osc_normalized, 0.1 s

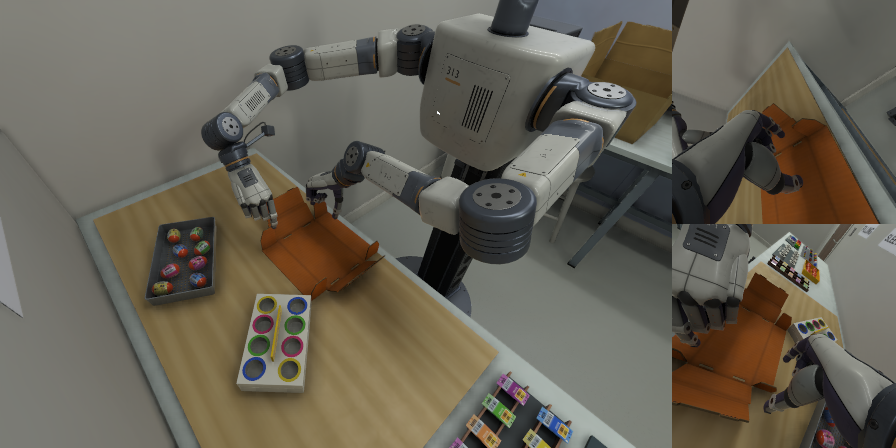R 573 -185 124, -7 1 -100, 4 100 1, 45, tips 15 4 127, 15 85 126, 6 43 74, -10 40 66, -21 39 60. L 422 -148 97, 17 3 -98, -22 98 -1, 44, tips 15 -6 124, 15 -87 126, 6 -43 74, -10 -40 66, -21 -39 59. Base. Camera 790 381 688, -43 -55 -71, -80 60 2

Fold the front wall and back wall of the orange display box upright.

[0.031, 0.001, -0.008, 0.001, 0.023, 0.045, 0.15, 0.000, 0.007, 0.000, 0.000, -0.021, 0.000, 0.000, 0.000, 0.000, 0.000, 0.000, 0.000, 0.000, 0.000, 0.000, -0.053, -0.077, 0.027, 0.016, -0.062, -0.045, 0.39, 0.000, -0.022, 0.000, 0.000, 0.023, 0.000, 0.000, 0.000, 0.000, 0.000, 0.000, 0.000, 0.000, 0.000, 0.000, 0.000, 0.000, 0.000]
